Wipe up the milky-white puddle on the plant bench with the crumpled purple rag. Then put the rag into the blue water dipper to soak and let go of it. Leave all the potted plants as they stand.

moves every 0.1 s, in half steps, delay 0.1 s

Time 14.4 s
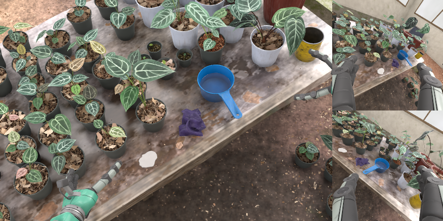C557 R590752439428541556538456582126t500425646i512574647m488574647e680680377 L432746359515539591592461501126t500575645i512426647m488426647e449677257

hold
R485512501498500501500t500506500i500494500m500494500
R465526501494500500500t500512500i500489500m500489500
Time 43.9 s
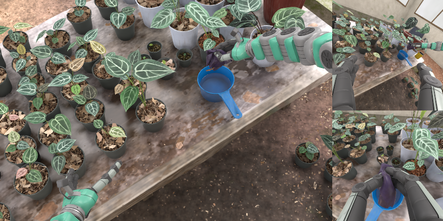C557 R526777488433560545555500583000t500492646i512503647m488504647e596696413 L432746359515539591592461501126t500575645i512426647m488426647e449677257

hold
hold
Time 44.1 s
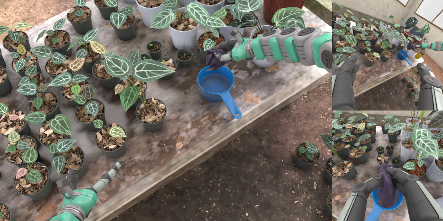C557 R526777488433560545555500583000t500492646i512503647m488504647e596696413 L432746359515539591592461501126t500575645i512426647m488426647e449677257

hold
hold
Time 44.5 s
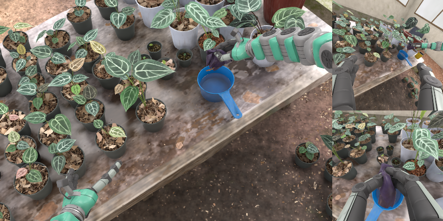C557 R526777488433560545555500583000t500492646i512503647m488504647e596696413 L432746359515539591592461501126t500575645i512426647m488426647e449677257

hold
hold
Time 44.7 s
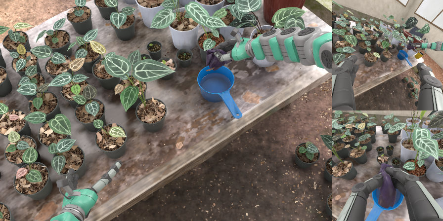C557 R526777488433560545555500583000t500492646i512503647m488504647e596696413 L432746359515539591592461501126t500575645i512426647m488426647e449677257

hold
hold
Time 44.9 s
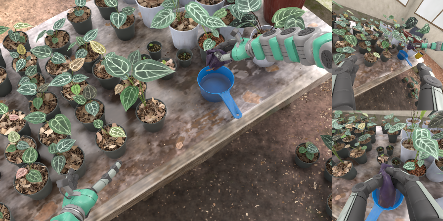C557 R526777488433560545555500583000t500492646i512503647m488504647e596696413 L432746359515539591592461501126t500575645i512426647m488426647e449677257

hold
hold
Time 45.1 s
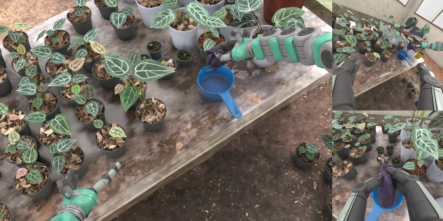C557 R526777488433560545555500583000t500492646i512503647m488504647e596696413 L432746359515539591592461501126t500575645i512426647m488426647e449677257

hold
hold
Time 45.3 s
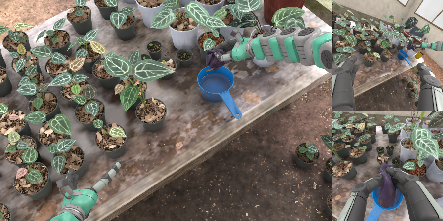C557 R526777488433560545555500583000t500492646i512503647m488504647e596696413 L432746359515539591592461501126t500575645i512426647m488426647e449677257

hold
hold
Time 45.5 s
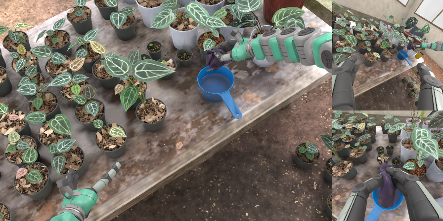C557 R526777488433560545555500583000t500492646i512503647m488504647e596696413 L432746359515539591592461501126t500575645i512426647m488426647e449677257

hold
hold
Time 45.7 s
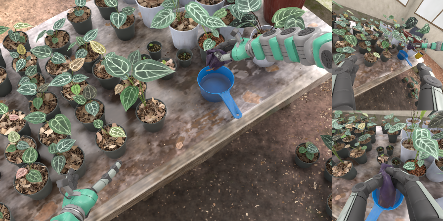C557 R526777488433560545555500583000t500492646i512503647m488504647e596696413 L432746359515539591592461501126t500575645i512426647m488426647e449677257

hold
hold
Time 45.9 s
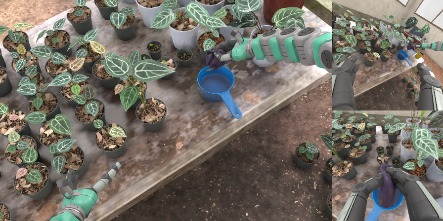C557 R526777488433560545555500583000t500492646i512503647m488504647e596696413 L432746359515539591592461501126t500575645i512426647m488426647e449677257

hold
hold
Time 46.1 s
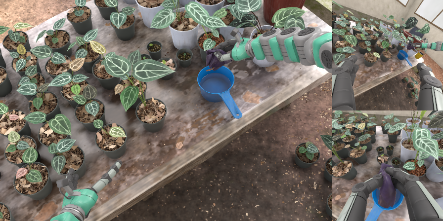C557 R526777488433560545555500583000t500492646i512503647m488504647e596696413 L432746359515539591592461501126t500575645i512426647m488426647e449677257

hold
hold
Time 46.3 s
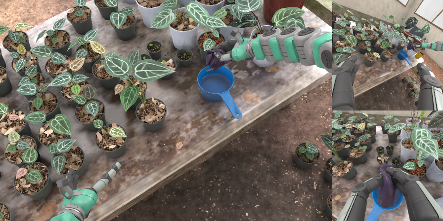C557 R526777488433560545555500583000t500492646i512503647m488504647e596696413 L432746359515539591592461501126t500575645i512426647m488426647e449677257

hold
hold
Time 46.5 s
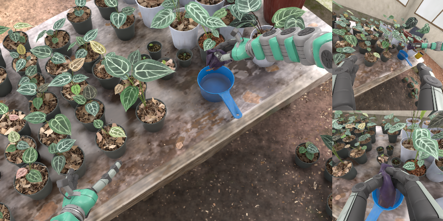C557 R526777488433560545555500583000t500492646i512503647m488504647e596696413 L432746359515539591592461501126t500575645i512426647m488426647e449677257

hold
hold
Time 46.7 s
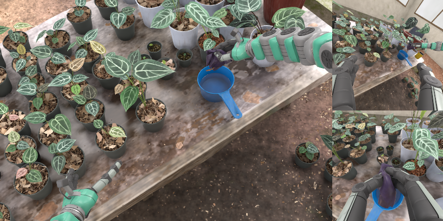C557 R526777488433560545555500583000t500492646i512503647m488504647e596696413 L432746359515539591592461501126t500575645i512426647m488426647e449677257

hold
hold
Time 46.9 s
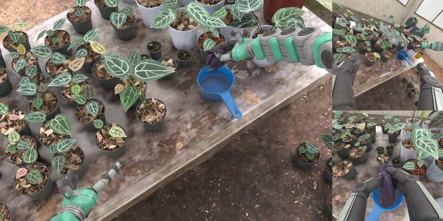C557 R526777488433560545555500583000t500492646i512503647m488504647e596696413 L432746359515539591592461501126t500575645i512426647m488426647e449677257

hold
hold
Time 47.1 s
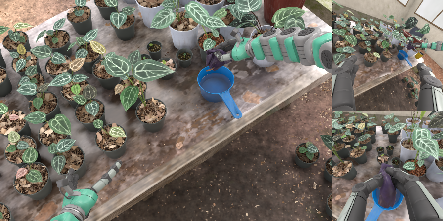C557 R526777488433560545555500583000t500492646i512503647m488504647e596696413 L432746359515539591592461501126t500575645i512426647m488426647e449677257

hold
hold
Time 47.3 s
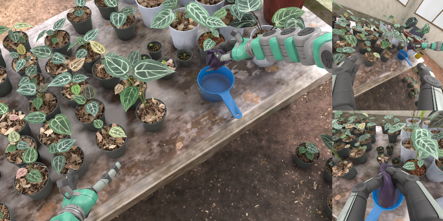C557 R526777488433560545555500583000t500492646i512503647m488504647e596696413 L432746359515539591592461501126t500575645i512426647m488426647e449677257

hold
hold
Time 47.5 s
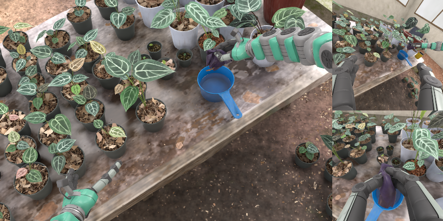C557 R526777488433560545555500583000t500492646i512503647m488504647e596696413 L432746359515539591592461501126t500575645i512426647m488426647e449677257

hold
hold
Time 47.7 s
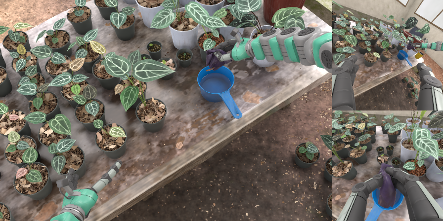C557 R526777488433560545555500583000t500492646i512503647m488504647e596696413 L432746359515539591592461501126t500575645i512426647m488426647e449677257

hold
hold
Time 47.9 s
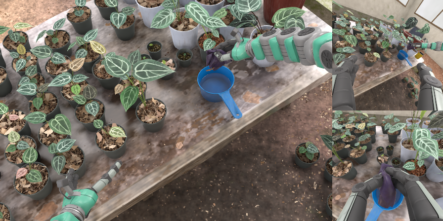C557 R526777488433560545555500583000t500492646i512503647m488504647e596696413 L432746359515539591592461501126t500575645i512426647m488426647e449677257

hold
hold
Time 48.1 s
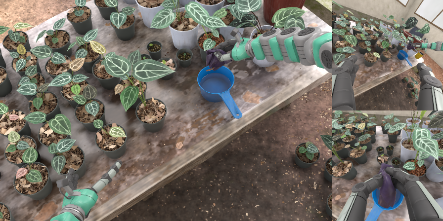C557 R526777488433560545555500583000t500492646i512503647m488504647e596696413 L432746359515539591592461501126t500575645i512426647m488426647e449677257

hold
hold
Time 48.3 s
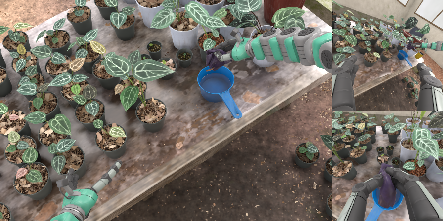C557 R526777488433560545555500583000t500492646i512503647m488504647e596696413 L432746359515539591592461501126t500575645i512426647m488426647e449677257

hold
hold
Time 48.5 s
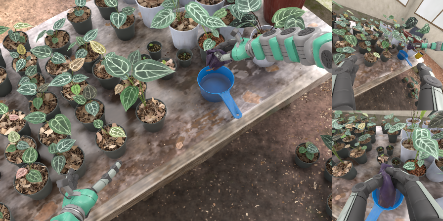C557 R526777488433560545555500583000t500492646i512503647m488504647e596696413 L432746359515539591592461501126t500575645i512426647m488426647e449677257

hold
hold
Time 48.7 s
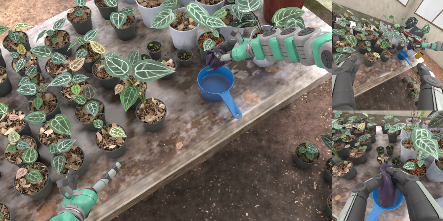C557 R526777488433560545555500583000t500492646i512503647m488504647e596696413 L432746359515539591592461501126t500575645i512426647m488426647e449677257

hold
hold
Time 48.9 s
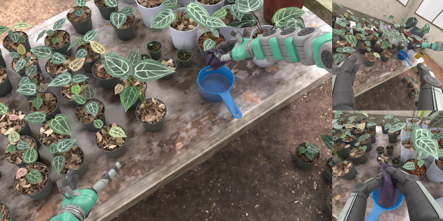C557 R526777488433560545555500583000t500492646i512503647m488504647e596696413 L432746359515539591592461501126t500575645i512426647m488426647e449677257

R500522494497500499500
R500546487
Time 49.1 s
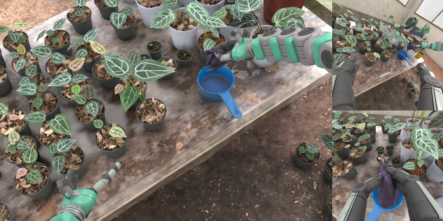C557 R526779487433560544555500583000t500492646i512503647m488504647e596697413 L432746359515539591592461501126t500575645i512426647m488426647e449677257

R499564485499500496500
R498574488499500496500
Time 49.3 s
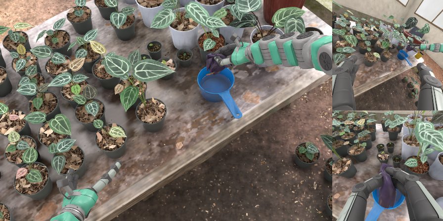C557 R526783486434561544555500583000t500492646i512503647m488504647e595699413 L432746359515539591592461501126t500575645i512426647m488426647e449677257

R499578496496500495500
R497578503496500493500
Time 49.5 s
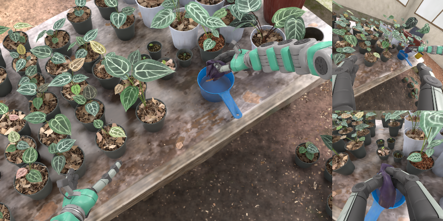C557 R526795485435563543555500583000t500492646i512503647m488504647e593708414 L432746359515539591592461501126t500575645i512426647m488426647e449677257

R496570512496500493500
R496570512496502493500t500517491i500486493m500488494
